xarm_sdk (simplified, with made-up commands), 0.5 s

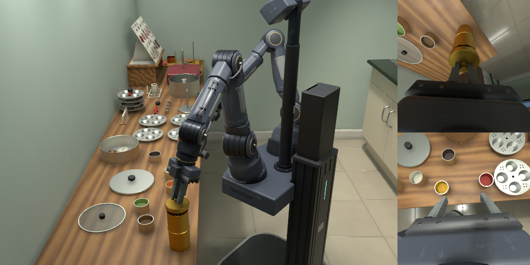R 390 83 146, 43 37 -82, 65 -76 0, 80. L 11 599 195, 4 33 -94, -99 12 0, 19. Base. Camera -790 1336 949, 62 -66 -43, -74 -67 -3
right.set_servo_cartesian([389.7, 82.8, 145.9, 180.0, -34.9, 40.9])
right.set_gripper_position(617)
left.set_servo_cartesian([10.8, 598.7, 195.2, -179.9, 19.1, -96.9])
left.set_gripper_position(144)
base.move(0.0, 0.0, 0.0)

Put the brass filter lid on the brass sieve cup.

right.set_servo_cartesian([389.8, 82.8, 145.9, 180.0, -34.9, 40.9])
left.set_servo_cartesian([12.1, 599.0, 192.0, -180.1, 19.3, -96.8])
left.set_gripper_position(69)
base.move(-0.2, 0.2, 0.0)
